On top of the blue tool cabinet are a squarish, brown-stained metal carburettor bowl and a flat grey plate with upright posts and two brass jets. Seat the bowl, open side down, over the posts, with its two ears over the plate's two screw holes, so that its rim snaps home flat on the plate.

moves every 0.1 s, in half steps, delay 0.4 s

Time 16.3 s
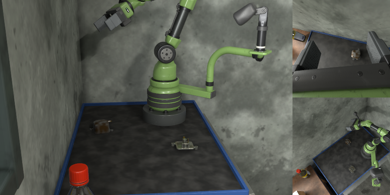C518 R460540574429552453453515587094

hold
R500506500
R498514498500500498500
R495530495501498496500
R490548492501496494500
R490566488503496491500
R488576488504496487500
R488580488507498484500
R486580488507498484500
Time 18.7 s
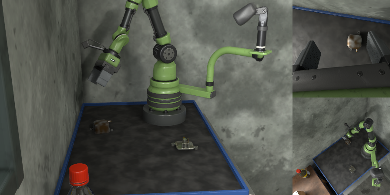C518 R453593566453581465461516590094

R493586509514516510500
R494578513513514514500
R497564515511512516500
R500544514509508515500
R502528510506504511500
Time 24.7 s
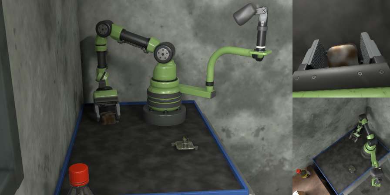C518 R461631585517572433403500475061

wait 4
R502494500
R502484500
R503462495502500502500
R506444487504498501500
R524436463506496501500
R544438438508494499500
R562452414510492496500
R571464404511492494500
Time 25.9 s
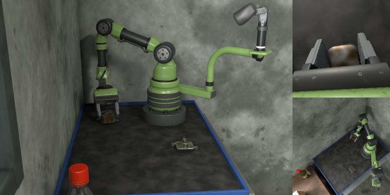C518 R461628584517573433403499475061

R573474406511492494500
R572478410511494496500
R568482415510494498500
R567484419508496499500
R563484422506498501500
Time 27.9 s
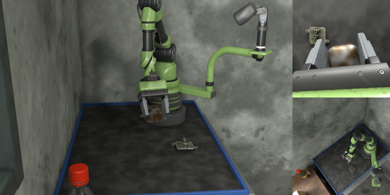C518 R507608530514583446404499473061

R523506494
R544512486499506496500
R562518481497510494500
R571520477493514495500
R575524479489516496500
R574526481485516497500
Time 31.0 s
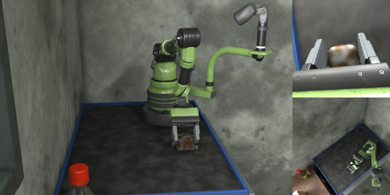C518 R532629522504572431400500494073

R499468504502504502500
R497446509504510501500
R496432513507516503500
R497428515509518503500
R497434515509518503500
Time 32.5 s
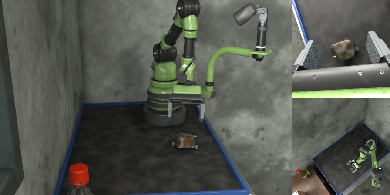C518 R531610526492577436400497509094

hold
hold
hold
hold
hold
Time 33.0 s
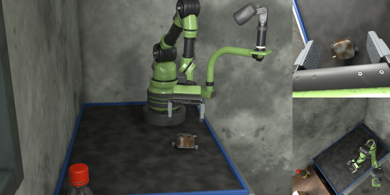C518 R531610526492577436400497509094

hold
hold
hold
hold
hold
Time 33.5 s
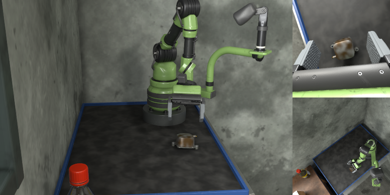C518 R531610526492577436400497509094

done
